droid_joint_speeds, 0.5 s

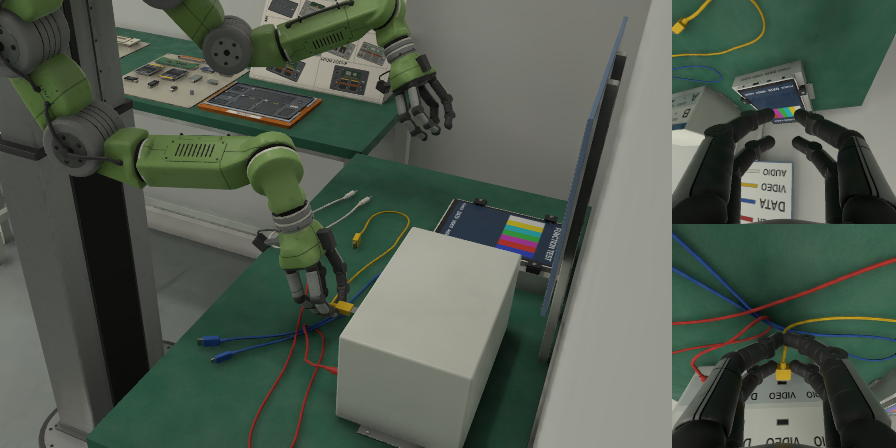R joints -9 -16 31 83 25 -91 -55, 509 -139 49, 37 2 -93, -1 100 2, 0, tips 18 -5 147, 18 5 146, -18 13 146, -18 -16 146. L joints 26 -23 52 82 60 -100 -101, 542 285 192, 59 -25 -76, 35 94 -3, 20, tips 18 18 146, 18 -18 146, -18 -18 146, -18 18 146. Torso joints 826. Base. Camera 860 -959 769, -32 78 -54, 91 40 3

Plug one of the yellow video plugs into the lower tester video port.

[0.02, 0.17, -0.06, -0.17, -0.04, 0.07, -0.03, 1.00, 0.000, 0.000, 0.000, 0.000, 0.000, 0.000, 0.000, 0.000, 0.000, 0.000, 0.000, 0.000, 0.05, 0.01, -0.02, 0.00, 0.04, 0.02, -0.12, 0.84, 0.000, 0.000, 0.000, 0.000, 0.000, 0.000, 0.000, 0.000, 0.000, 0.000, 0.000, 0.000, 0.000, 0.000, 0.000, 0.000]
